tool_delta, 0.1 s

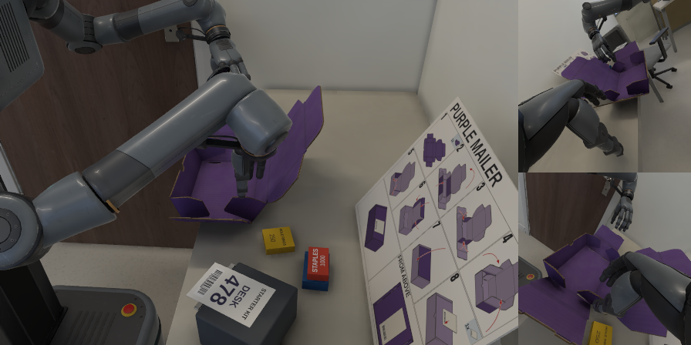R -42 497 652, -12 99 4, 2 -4 100, 36, tips 17 21 124, 26 73 125, 6 73 125, -15 74 121. L -91 497 1027, 10 97 -23, -41 25 88, 89, tips 17 6 123, 28 -100 124, 6 -98 124, -17 -100 121. Base. Camera 1394, -1 59 81, 100 2 0

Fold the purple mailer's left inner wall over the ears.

R498506527500500500491t500505500i500495500m500495500r500495500 L497513517500500500479t500488500i499513500m500513500r501511500 B500500500
